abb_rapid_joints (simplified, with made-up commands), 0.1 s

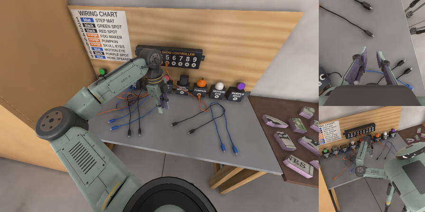R joints -69 91 75 106 -110 -100 72, 657 81 103, -10 -23 -97, -92 39 1, 26. Torso joints 619. Base. Head 11 46. Camera 236 16 550, 69 13 -71, 19 -98 0
MoveAbsJ [-69.3,91.2,75.5,106.3,-109.8,-99.7,72.1], v10, fine, tool0;
g_MoveTo 26.1;
Set_torso [618.8];
Set_base [0.0,0.0,0.0];
Set_head [11.1,45.5];

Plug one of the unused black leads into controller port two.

MoveAbsJ [-73.9,96.4,79.2,106.7,-114.5,-101.0,96.0], v300, fine, tool0;
Set_torso [616.9];
